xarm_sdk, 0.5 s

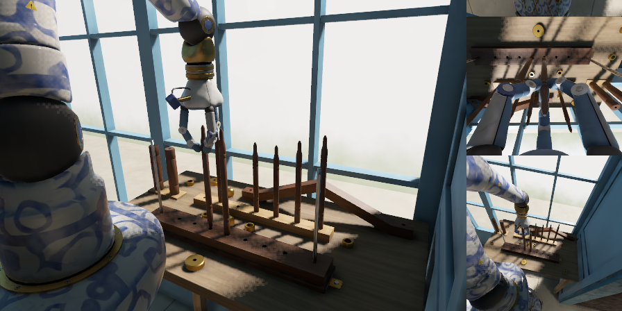R 411 11 253, -1 1 -100, 50 87 0, 10, tips 0 -13 145, 12 7 145, -11 6 145. Base. Camera -124 -413 473, 79 51 -34, 53 -85 -4
arm.set_servo_cartesian([411.5, 11.5, 252.9, 180.0, -0.9, 150.1])
arm.set_gripper_position(60)
arm.move_thumb(0.0, -12.9, 145.2)
arm.move_index(11.7, 6.5, 145.5)
arm.move_middle(-11.3, 6.2, 145.1)
base.move(0.0, 0.0, 0.0)

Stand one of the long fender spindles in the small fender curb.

arm.set_servo_cartesian([411.3, 11.8, 240.1, 179.9, -1.0, 150.1])
arm.set_gripper_position(0)
arm.move_thumb(0.0, -6.5, 142.1)
arm.move_index(0.7, 2.5, 139.5)
arm.move_middle(-1.3, 2.2, 140.1)
base.move(-0.2, -0.1, 0.0)
